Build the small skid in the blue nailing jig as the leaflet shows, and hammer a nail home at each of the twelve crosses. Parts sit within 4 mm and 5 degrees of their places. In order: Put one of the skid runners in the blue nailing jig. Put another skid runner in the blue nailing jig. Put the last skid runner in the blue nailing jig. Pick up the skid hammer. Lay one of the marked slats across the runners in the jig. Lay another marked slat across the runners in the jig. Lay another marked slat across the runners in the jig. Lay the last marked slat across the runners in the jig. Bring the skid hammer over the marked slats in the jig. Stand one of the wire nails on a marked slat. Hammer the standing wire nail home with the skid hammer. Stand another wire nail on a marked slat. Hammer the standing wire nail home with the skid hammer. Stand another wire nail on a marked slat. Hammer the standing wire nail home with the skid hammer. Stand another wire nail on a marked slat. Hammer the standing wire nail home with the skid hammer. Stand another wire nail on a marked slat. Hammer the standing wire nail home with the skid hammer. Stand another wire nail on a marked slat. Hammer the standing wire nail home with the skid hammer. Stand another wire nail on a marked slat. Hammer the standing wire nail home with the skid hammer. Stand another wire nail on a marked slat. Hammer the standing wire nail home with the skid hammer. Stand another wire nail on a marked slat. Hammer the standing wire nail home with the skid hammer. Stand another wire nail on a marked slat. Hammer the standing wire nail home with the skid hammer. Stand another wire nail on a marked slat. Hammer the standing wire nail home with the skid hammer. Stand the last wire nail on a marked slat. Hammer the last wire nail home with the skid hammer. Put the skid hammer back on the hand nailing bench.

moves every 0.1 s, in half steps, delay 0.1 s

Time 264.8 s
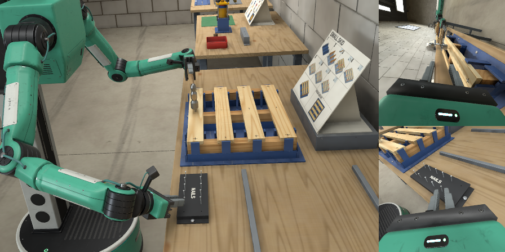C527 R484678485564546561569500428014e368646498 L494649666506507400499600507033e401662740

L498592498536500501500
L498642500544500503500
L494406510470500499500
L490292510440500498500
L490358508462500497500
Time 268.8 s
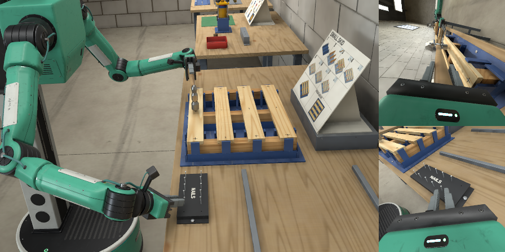C527 R484678485564546561569500428014e368646498 L495650665506508401499600508033e402662740

L500590496538500501500
L500640498544500503500
L496406512470500499500
L492292512438500498500
L490360510460500497500
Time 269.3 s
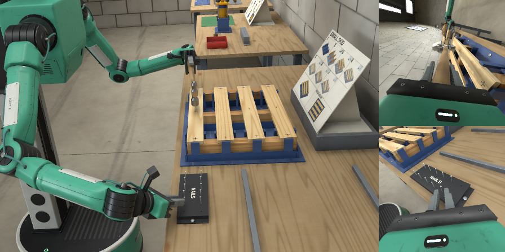C527 R485678485564546561569500428014e368646498 L495635666506496400499600496035e403662738

L492464506
hold
hold
L498498500492502500500
L498522498498500500500
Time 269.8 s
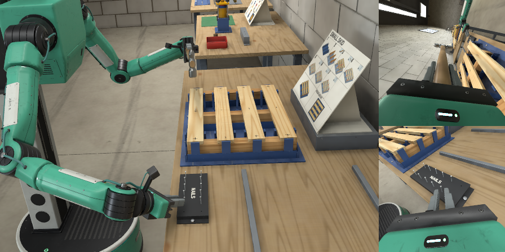C527 R484678485564546561569500428014e368646498 L494625667506488401499599488032e404663736

L504652492540498501500
L506742494570500502500
L498550504512500502500
L492338510450500499500
L496464502502500500500
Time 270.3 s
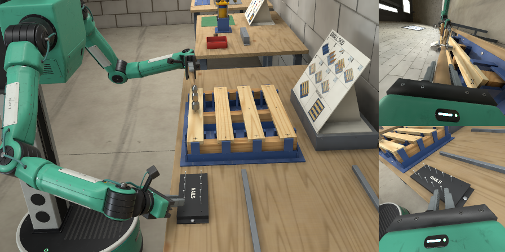C527 R484678485564546561569500428014e368646498 L495644666507500400498600500034e402663737

L500662496556500500500e503476542
L498550504514500502500e501490520
L494340514452500499500e511506478
L496466502498500500500e508496502
L500662494556500500500e501486526
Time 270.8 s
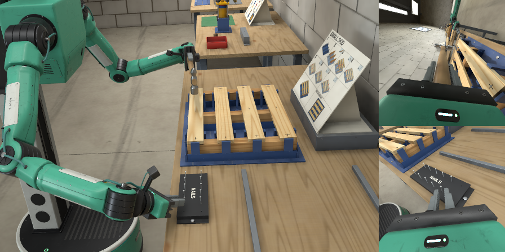C527 R485678485564546561569500428014e369646498 L495634666507495400499600495033e403662738

L498554502514500502500e498498506
L494342514452500499500e509510472
L496468502498500500500
L500660494552500501500
L496552502512500504500
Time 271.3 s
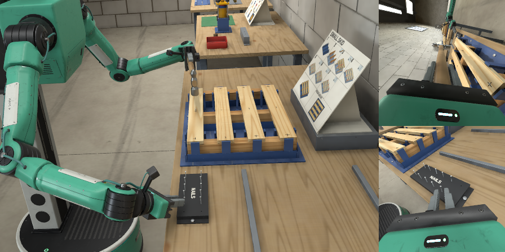C527 R484678484564546562569500428014e369646498 L495646665506510401499600510032e404661739

L492316516442500500500
L490314512448502497500
L492416508
L496494504494500500500
hold
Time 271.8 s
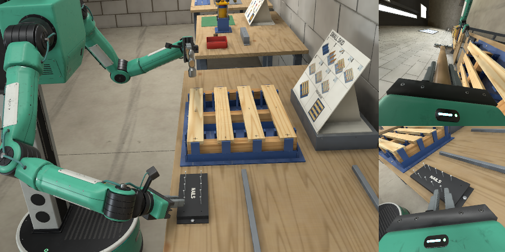C527 R484678484564546562569500428014e368646498 L494625666506488401499599488032e404662736

L500524500502500500500
L504652494542500501500
L504742494568500502500
L496556502510500502500
L490342508450500499500
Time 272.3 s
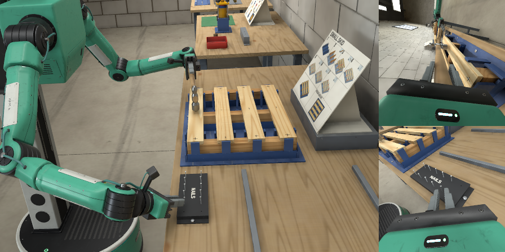C527 R484678485564546561569500428014e368646498 L495654666506513401499599512039e403661740

L496464502500500500500
L500660498554500503500e501478540
L498552504514500504500e501492520
L494340512452500497500e511508476
L496468502498500500500e508496502
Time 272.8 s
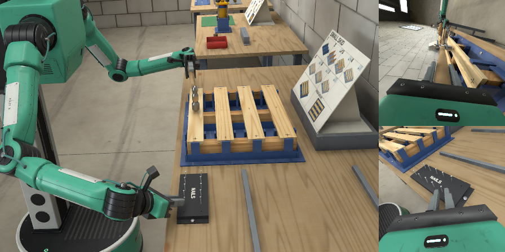C527 R484678485564546561569500428014e368646498 L495644666506502400498600502035e402662740

L500662496556500500500e501484528
L498554502514500502500e498498506
L494340512450500497500e509510472
L496470504500500500500e506496502
L500660498556500502500e501486528
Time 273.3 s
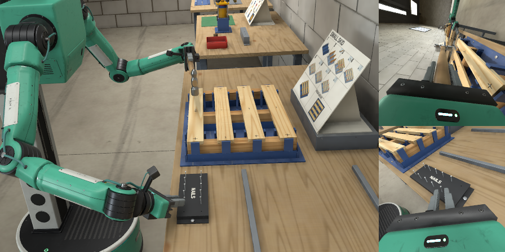C527 R485678485564546561569500428014e369646498 L495634666506496400500600496033e403662738

L498552502514500504500
L494342510450500499500
L496470502498500500500
L500662498554500501500
L498554504514500502500
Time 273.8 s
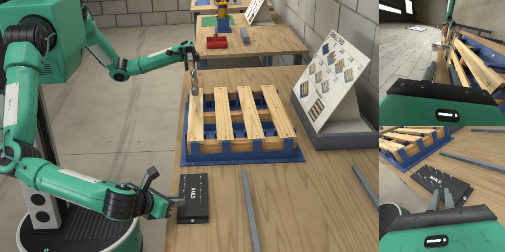C527 R484678484564546562569500428014e369646498 L494646665506511401498599511032e404661739

L494316512442500498500
L490312510446502497500
L490418506474502497500
hold
L500498504
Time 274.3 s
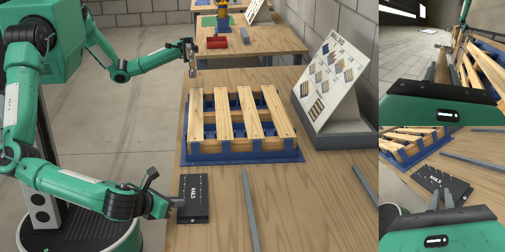C527 R484678484564546562569500428014e368646498 L494625666506488401499599488032e404663736

L498496502494500500500
L496498502
L496524500500500502500
L502654494542498505500
L504742494570500504500
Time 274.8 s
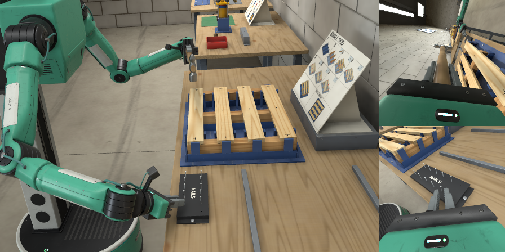C527 R484678485564546561569500428014e368646498 L494631666506495400498600495032e404662737

L498552502512500502500
L492342506456500499500
L496464500506500500500e510486516
L500660498558500502500e501480538
L498554506516500504500e496496512
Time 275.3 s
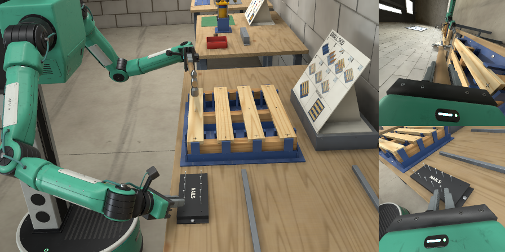C527 R484678484564546562569500428014e369646498 L494647665506510401497599510032e403662739

L494340512452500497500e509510476
L496468502498500500500e506496504
L500660496554500501500e499486526
L498550502514500502500e496498506
L494342510452500499500e507510472
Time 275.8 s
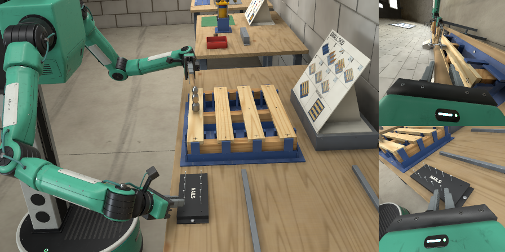C527 R484678485564546561569500428014e368646498 L494654665506518402497598518042e402661741

L496468502496500500500e504498500
L500660498552500501500e499486526
L496554504514500504500e496498506
L494342512452502499500e509510474
L496470502496502500500e506498500
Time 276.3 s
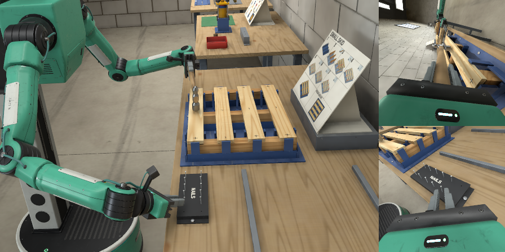C527 R484678485564546561569500428014e368646498 L494644666507507400497600506034e402661740

L500662496552500501500e499488526
L496554502512500502500e494500506
L494342512450500497500e507510474
L496468504498500500500e504496502
L500662496554500503500e499486526
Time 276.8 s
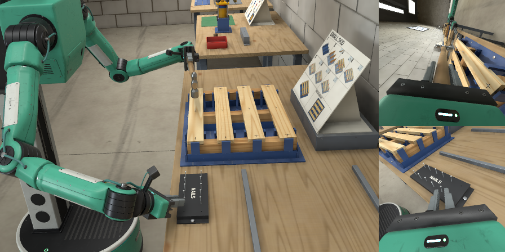C527 R485678485564546561569500428014e369646498 L494634666506499400498600499033e403662739

L498554502514500504500e496500506
L494316512444500498500e511512468
L490310512446500497500e515510470
L492414508474502497500e508504482
Le500504492
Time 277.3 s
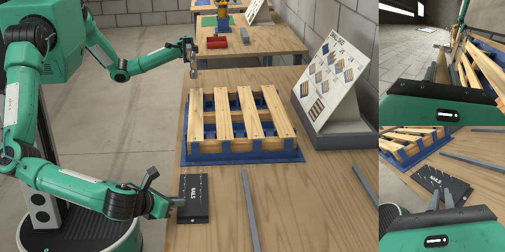C527 R484678484564546561569500428014e369646498 L494625667507490401498599490032e404662737

hold
L498498502494500500500
hold
L494494500492500498500
L490492498490498496500
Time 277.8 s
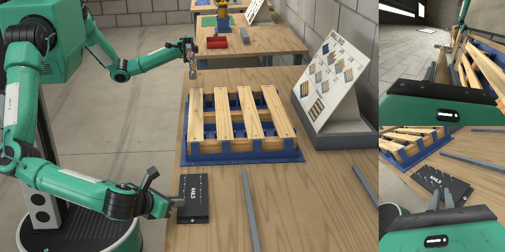C527 R484678485564546561569500428014e368646498 L494626667506490401498599490032e404662737

L494576496516498498500
L502726494566500502500
L502670502550502505500
L496398506464500499500
L494372504468500499500
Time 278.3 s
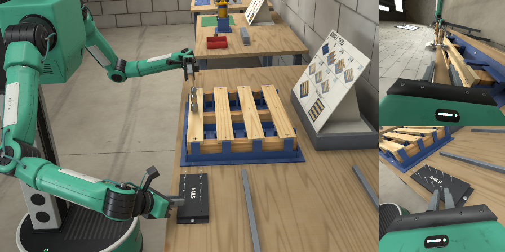C527 R484678485564546561569500428014e368646498 L493650666506508400498600508033e401662740

L498588500542500501500
L500640502550500505500
L496404510472500499500
L496374504466500499500
L500588500536500499500
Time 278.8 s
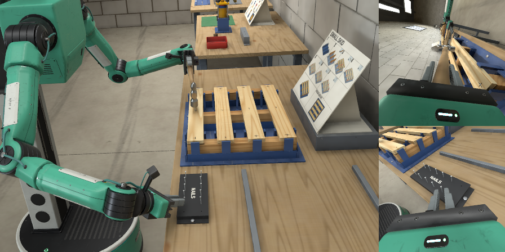C527 R485678485564546561569500428014e368646498 L493637666506500400498600500033e401663739

L500640502542500503500
L496404508468500499500e506504486
L494374504464500499500
L500592500534500501500
L500642502542500503500
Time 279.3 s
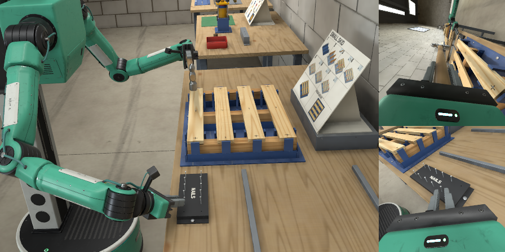C527 R484678485564546562569500428014e369646498 L493639665506504400499600503032e403662739

L496404508470500499500
L492292508438500498500
L492358506460500495500
L494464504486500498500
hold
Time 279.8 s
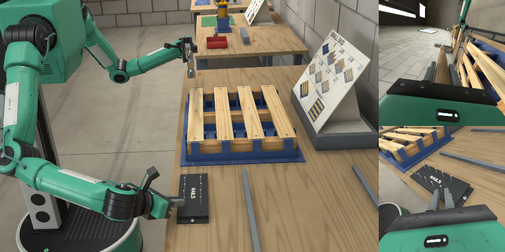C527 R484678484564546562569500428014e369646498 L493625666506489401500599489032e403663737

hold
hold
hold
L498496500
hold
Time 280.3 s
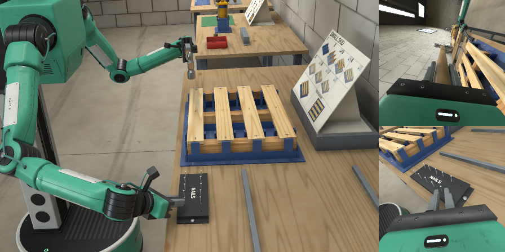C527 R484678485564546561569500428014e368646498 L493625666506490401500599490032e404662737

hold
hold
L502494504
L506520506500500500500
L506652494542500503500
L504744488570500504500
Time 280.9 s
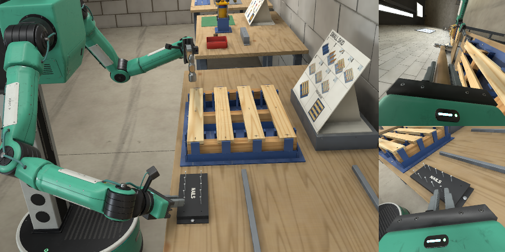C527 R484678485564546561569500428014e368646498 L494631666506496400499600496032e404662737

L498550504512500502500
L492338518448500499500
L496466506500500500500
L498658494556500500500
L498548504514500502500
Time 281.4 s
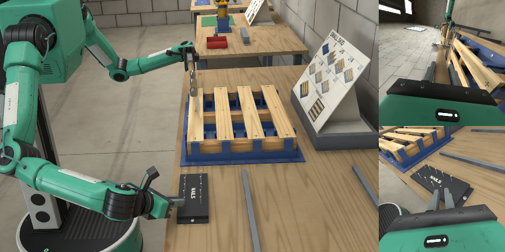C527 R484678484564546562569500428014e369646498 L494647665506511401498599511033e403661739

L495340520452500497500e510506484
L496468506496500500500e504494510
L498658494552500501500
L496550504512500502500
L496342518450500499500
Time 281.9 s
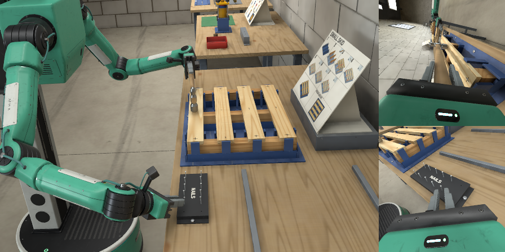C527 R484678485564546561569500428014e368646498 L494654666506518402499598518040e402660742

L498468506496500500500
L498658492554500503500
L496552502516500504500
L494316518442500498500
L492314516446500497500
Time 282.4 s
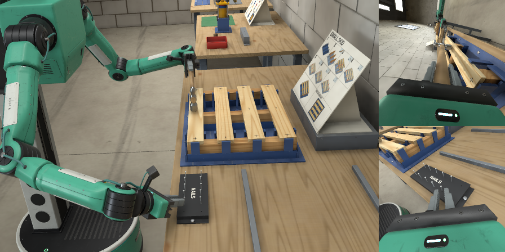C527 R484678485564546561569500428014e368646498 L494643667506507400498600507035e402661741

L492414508
L496492502494500500500
L500496504
L498496502492500498500
L496490496490500496500
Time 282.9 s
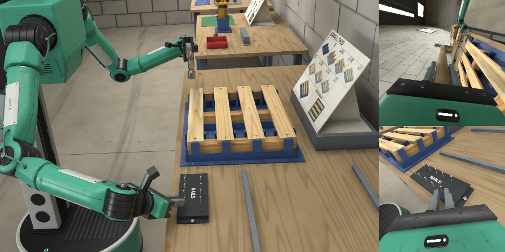C527 R484678485564546561569500428014e368646498 L494625668506491401499600491032e404662738

L494514490498500496500
L500646484540500499500
L502740486570500502500
L498552502512500502500
L494338516448500499500
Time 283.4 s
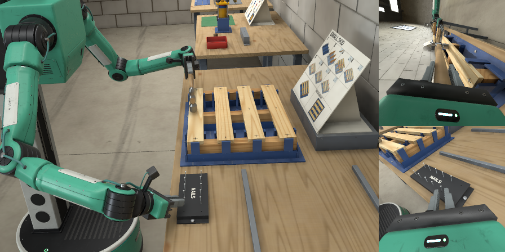C527 R484678485564546561569500428014e368646498 L494653665506515401501599515038e402661741

L496462506498500500500
L498660494554500503500e499478542
L498548506514500502500e499490522
L497338520450500497500e511506480
L496468506500500500500e506498500
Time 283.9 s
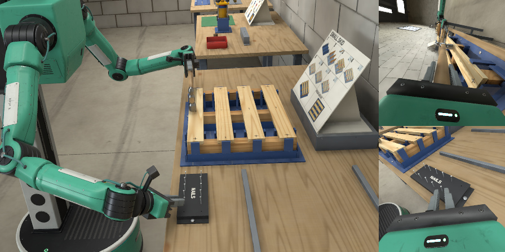C527 R484678485564546561569500428014e368646498 L494643667506505400501600505035e402661741

L498660494556500502500e499488524
L496550502514500502500
L496338516450500497500
L496466504498500500500
L498660494554500503500
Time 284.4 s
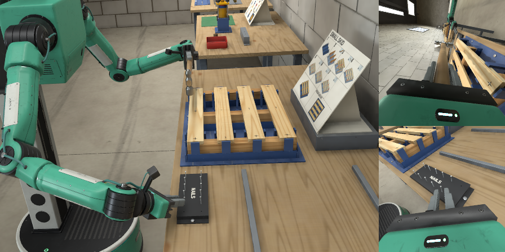C527 R485678485564546561569500428014e368646498 L494633667506498400502600499033e402662740

L498554502514500502500
L496340514450500497500
L496468502496500500500
L498662492552500501500
L498554502514500502500
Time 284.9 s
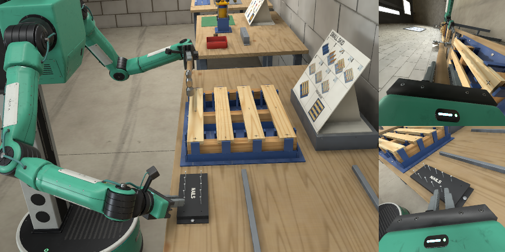C527 R484678484564546561569500428014e369646498 L493645666506512401500599512033e403661741

L496314516442500498500
L492312516448500497500
L492416508474502497500
L496492504
hold
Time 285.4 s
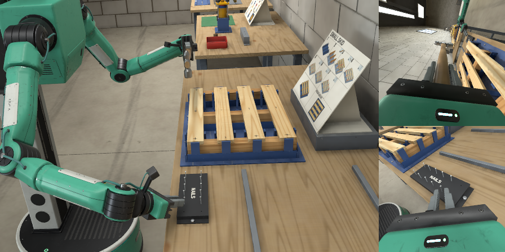C527 R484678484564546561569500428014e368646498 L493624668506490401502599490032e404662738

hold
L496496500492500500500
L508414506464500503500
L527270521416500506500
L527328519434502506500
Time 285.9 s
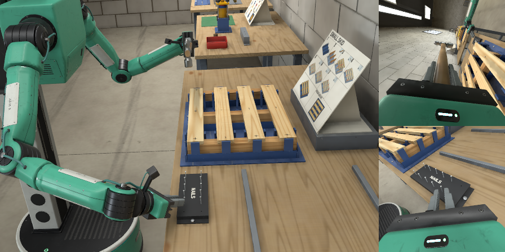C527 R484678485564546561569500428014e368646498 L495611669506475403500597475032e406662736

L510592494516502504500e490496518
L501808476584498502500e448492581
L496872482610498499500e458484577
L490708494562502498500e483490534
L490404506464502501500e503510478
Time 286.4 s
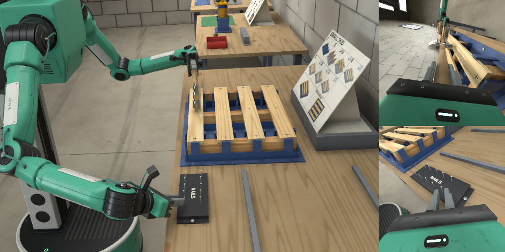C527 R484678485564546561569500428014e368646498 L498653667507512401499599512034e405660740

L492292512440502502500e519508467
L492352516456502497500e517506472
L494466508e501510478
L498498504492500500500e502506488
L498496502e502504490
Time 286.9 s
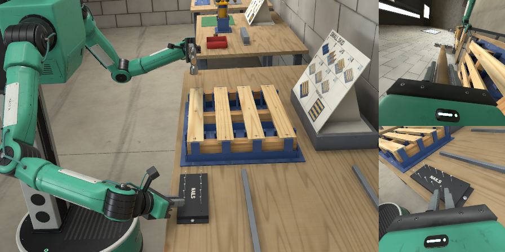C527 R484678485564546561569500428014e368646498 L497625669506484401498599484032e406662736

Le502504490
hold
hold
L490340512442498498500
L483236522408498495500
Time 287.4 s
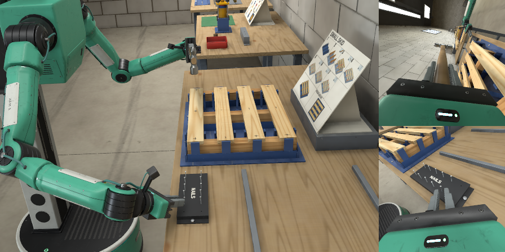C527 R484678485564546561569500428014e368646498 L497622669506480402498598480033e406662736

L482430508470500495500
L495720480560500502500
L503860478606500505500
L498826488600502503500
L492562500516502500500
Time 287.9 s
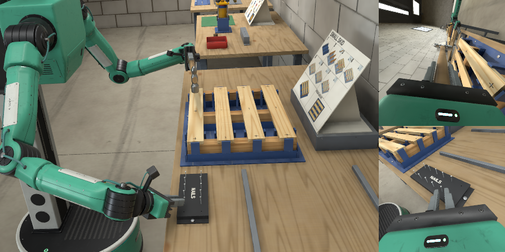C527 R484678485564546561569500428014e368646498 L495646667507506400498600506032e403663737

L488312512436500498500
L490310514444500498500
L492420510472502499500
hold
hold
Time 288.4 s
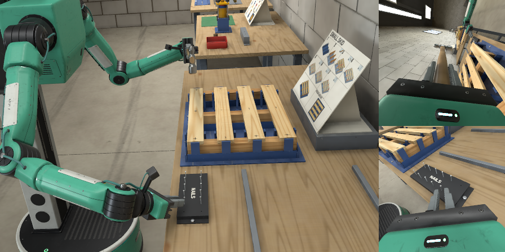C527 R484678485564546561569500428014e368646498 L494625668506482402499598482032e403664734

L492342514446500497500e523506459
L485236524412500494500e544510419
L486426512470500497500e507508470
L502720484558500504500e457500549
L509862480604498507500e454484583
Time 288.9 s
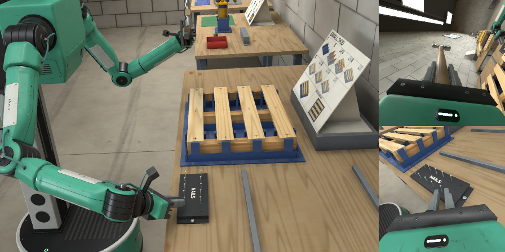C527 R484679484564545562569500428014e368646498 L493607669506464407501593464032e407664729

L504826490598500505500e480478561
L494564500522502501500e496498506
L490312510442502498500e511518458
L490306514446500495500
L492412510
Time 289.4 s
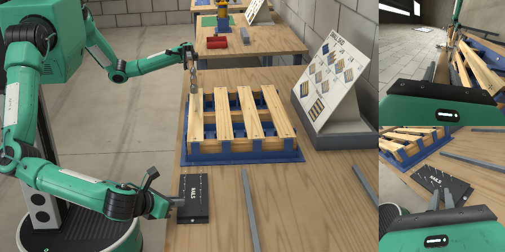C527 R484678485564546561569500428014e368646498 L493629668506489401499599488032e401663738

hold
L500498504496500500500
hold
L498496498500500500500
L496496496506500498500
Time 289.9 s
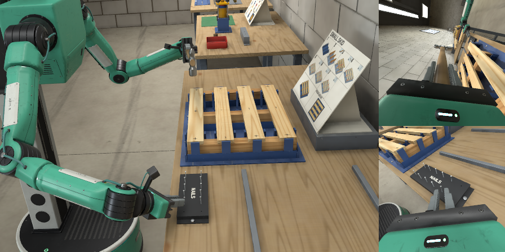C527 R484678485564546561569500428014e368646498 L493626669506486401499599486032e402663737

L496496496508500498500
L496522494514500500500
L500652486550500503500
L502742488572500504500
L498550502510500502500
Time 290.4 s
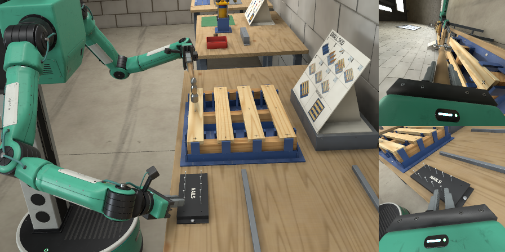C527 R484678485564546561569500428014e368646498 L493647666506519402498598519033e403660743

L494348510456500499500
L498466502502500500500
L500658494556500502500
L498548504514500502500
L494344514452500497500
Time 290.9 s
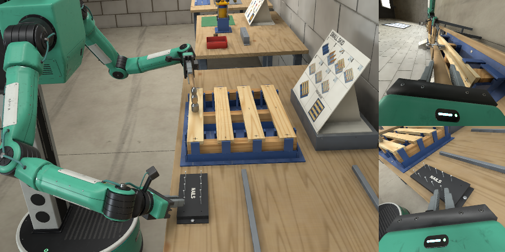C527 R484678485564546561569500428014e368646498 L493654665506523403498597523045e402660744

L496466504498500500500
L500658494556500502500
L498550502514500504500
L496318514444500498500
L494310514448500497500
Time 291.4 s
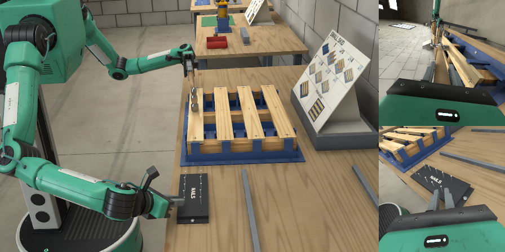C527 R484678485564546561569500428014e368646498 L493644666507511401498599511035e402660742

L492412508
hold
L498496504496500498500
hold
hold
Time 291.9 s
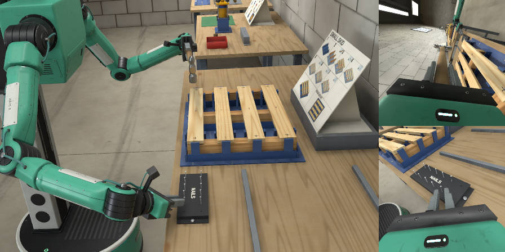C527 R484678485564546561569500428014e368646498 L493626667506497400500600497032e404661740

L496492500
L496518498502500502500
L500650492542500505500
L502740494570500504500
L498550502512500500500
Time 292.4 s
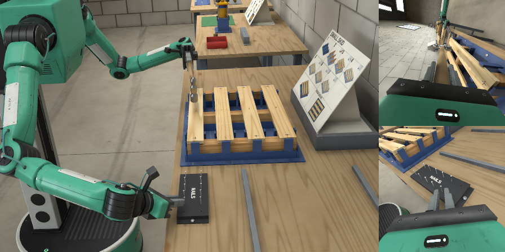C527 R484678485564546561569500428014e368646498 L493647666506519402497598519033e403660743

L494350506458500499500
L498468502506500500500
L498660498558500502500
L498548504516500504500
L496342510454500499500
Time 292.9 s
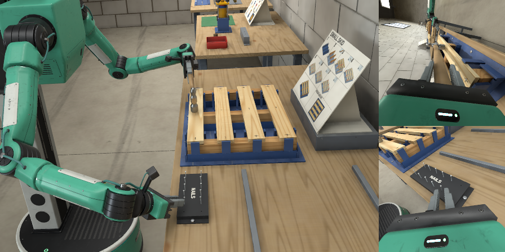C527 R484678485564546561569500428014e368646498 L493654666506523403498597523044e402660744

L498466502500500500500
L498658496556500502500
L496550504514500502500
L496320510446500497500
L494312508450502497500
